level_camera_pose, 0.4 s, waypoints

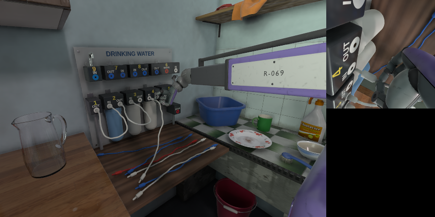R -59 212 803, -97 6 -25, 4 99 9, 0, tips 18 39 104, 19 54 103, 7 32 69, -7 29 64, -17 31 56. Base. Camera 462, -1 31 95, 100 3 0
R485553451403506475504599509000t500500500i500500500m500500500r500500500l500500500 B500500500

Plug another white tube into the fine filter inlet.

R483553454404505474503599510000t501512493i503489492r499499499l501500501
